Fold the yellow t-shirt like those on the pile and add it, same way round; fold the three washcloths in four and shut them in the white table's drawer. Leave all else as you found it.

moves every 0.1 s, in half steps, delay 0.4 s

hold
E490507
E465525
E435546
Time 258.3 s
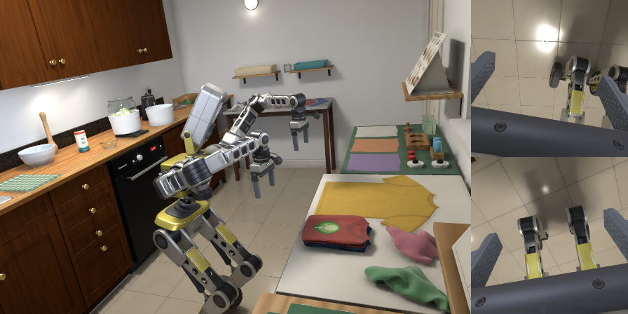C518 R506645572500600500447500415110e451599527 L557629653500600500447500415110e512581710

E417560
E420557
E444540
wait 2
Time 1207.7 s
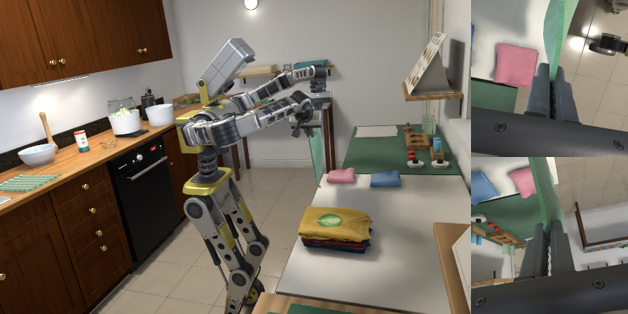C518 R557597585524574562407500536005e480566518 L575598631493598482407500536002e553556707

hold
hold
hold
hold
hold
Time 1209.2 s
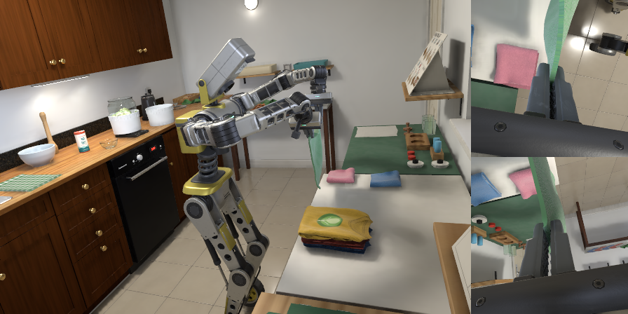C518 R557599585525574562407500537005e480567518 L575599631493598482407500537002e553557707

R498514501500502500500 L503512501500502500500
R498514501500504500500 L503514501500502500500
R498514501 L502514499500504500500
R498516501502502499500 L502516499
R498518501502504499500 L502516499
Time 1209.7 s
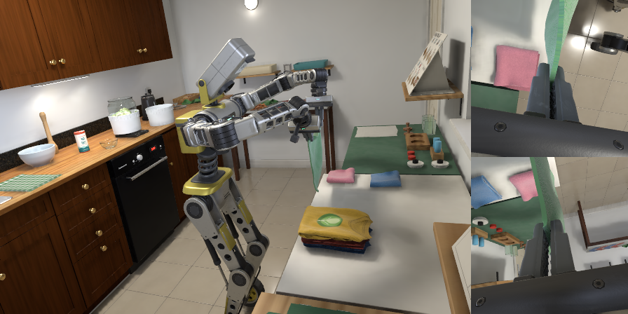C518 R556602585526574562408500538005e479569517 L576602631492598482408500539002e554558707

R497520499 L502518499500504500500
R499520498500504500500 L502518499
R500522500 L504520499502504499500
R500522500500502500500 L504520499
R500524500 L504522499500502500500
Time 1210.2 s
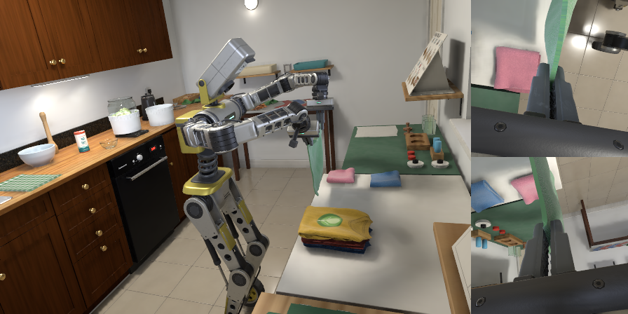C518 R556606585527573562408500540005e478571516 L576606631492598482408500540002e554560707

R501528497500502500500 L504526500500502500500
R501530497 L504528500500502500500
R502530499500502500500 L504526499e501502497
R504528499 L504526499500502500500e501502497
R506522498500502500500 L506524498
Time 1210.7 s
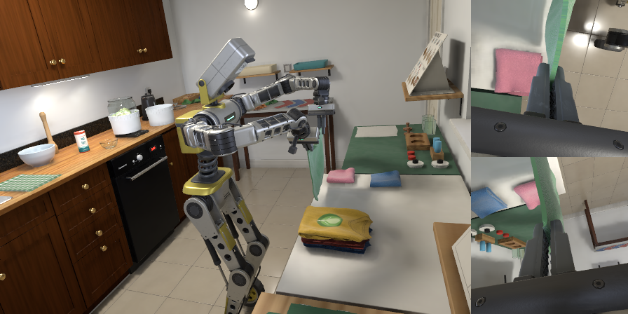C518 R555613585529573562410500543005e477573515 L577612630492598483410500543002e555563707

R507518495 L508522499500502500500
R513512495500500500500 L510518498
R519508493500498500500 L513512495
R524506491e516502509 L519510493500498500500
R528506489500498500500e519502510 L524508491
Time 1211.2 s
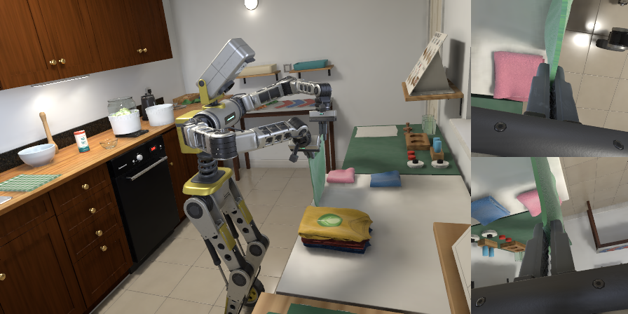C518 R556620585530573561410500544005e477576515 L578619630491598483410500544002e555565706

R532506488e522506513 L528506489500498500500
R534506487500498500500e522508513 L528506489500498500500
R529508487500496500500e522506513 L526508490500498500500
R526508490 L524508491499498498500
R524512491500498500500 L522510492499498498500
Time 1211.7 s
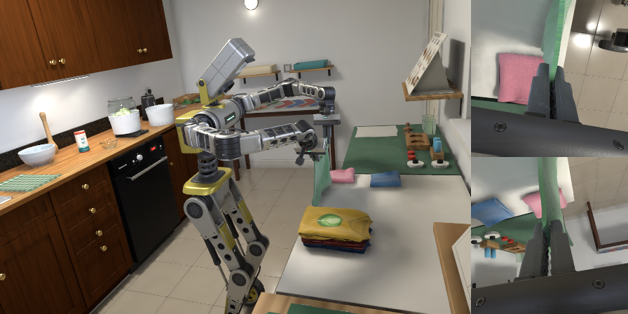C518 R562623583529573562410500543005e481578517 L583623629491598483410500543002e557567703

R524512491 L522512492500498500500
R524512489 L521512492500498500500
R521512492500498500500 L519514493500498500500
R519512493 L517514494500498500500
R519514493500498500500 L517514494500498500500
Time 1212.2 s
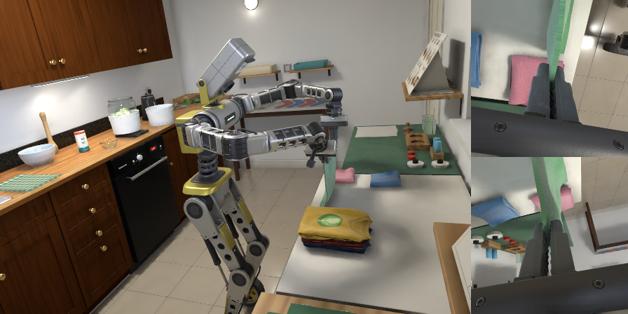C518 R570625579527573563409500540005e487580521 L590625626492598482409500541002e558568698

R517514494499498498500 L515514494499498498500
R515514494 L513514495
R515512494 L511512496499498498500
R513512495499500498500 L511512496
R511512496 L509512496499500498500
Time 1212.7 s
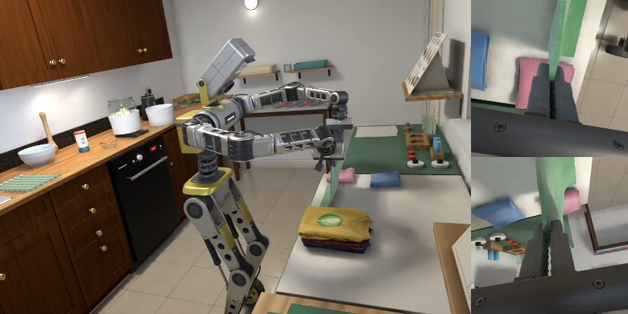C518 R575628577526573563408499539005e491583524 L595628624492598482408500539002e559571693

R509514495499500498500 L507514497499500496500
R509514496499498498500 L507512497
R509512496497498497500 L507512497
R507510497 L507512497499500498500
R506512498499500498500 L506510498
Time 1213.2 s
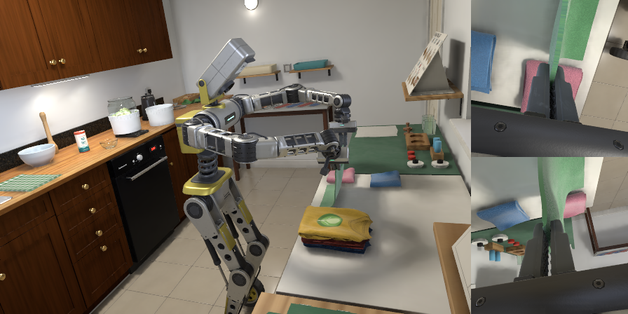C518 R579632576527573563408501538005e494585526 L598632623494598482407501538002e559573691

R506512498 L506510498499498498500
R507510497 L506510498
R506510498499500498500 L504510499499500498500
R504510499 L504510499
R504510499499500498500 L504510499499500498500
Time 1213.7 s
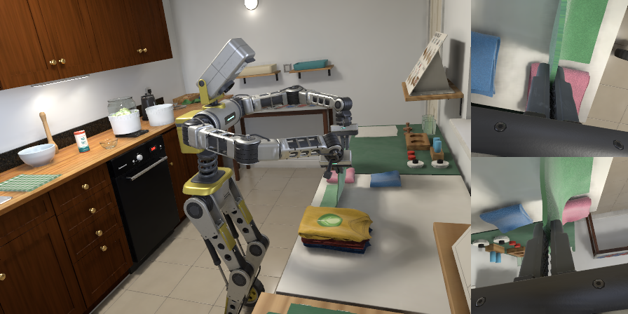C518 R581635575527573562407503537005e495587528 L600635622496598481407503537002e559575690

R506508498 L504508499
hold
R500502500
L500500500
hold
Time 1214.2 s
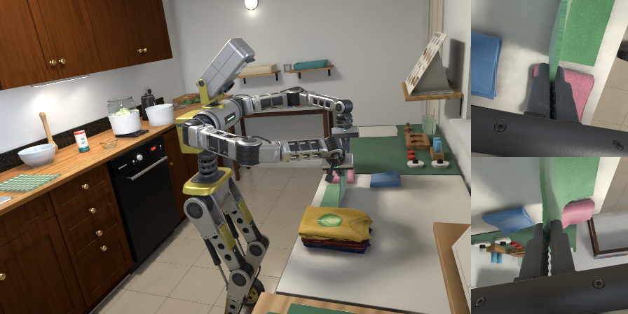C518 R583638574528573562407505537005e496589529 L601638621497598480407505537002e560576689

hold
hold
R504504499497500499500 L504506500499500496500
R507510497497500497500 L508512499
R508516499496500495500 L508516499498500494500e500498500
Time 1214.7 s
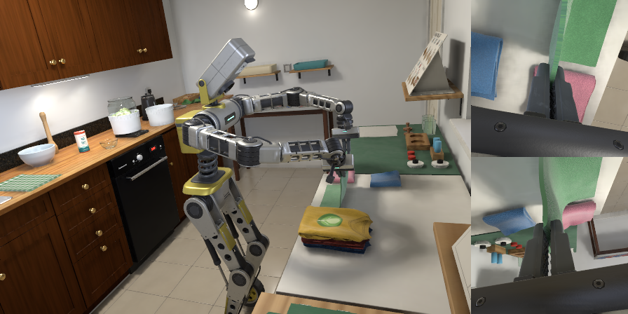C518 R583639574528573562407505537005e496589529 L601639621497598480407505537002e560577689

R508518499496500495500e504502505 L508516499498500494500e497498499
R508518499494500496500 L508516499497500493500e501506504
R510518498493500494500 L509520501497500493500
R506526498493500494500 L507526502499500492500
R504526499493500492500 L506526500498498488500
